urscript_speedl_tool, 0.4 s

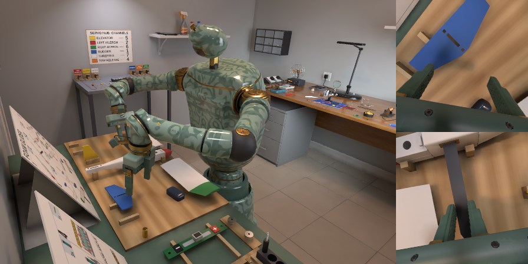R -289 503 1042, 23 92 -32, -81 0 -59, 21. L -171 502 732, -9 100 3, 38 1 92, 89. Base. Camera 569, 2 39 92, 100 -4 0

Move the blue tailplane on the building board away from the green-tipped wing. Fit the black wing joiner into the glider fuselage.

speedl(in_tool([0.000, 0.000, 0.000, 0.00, 0.00, 0.00]), a=5) # right
rq_move(255) # right
speedl(in_tool([-0.103, 0.062, -0.013, 0.07, -0.10, -1.19]), a=5) # left
rq_move(48) # left
set_base([0.000, 0.000, 0.000])
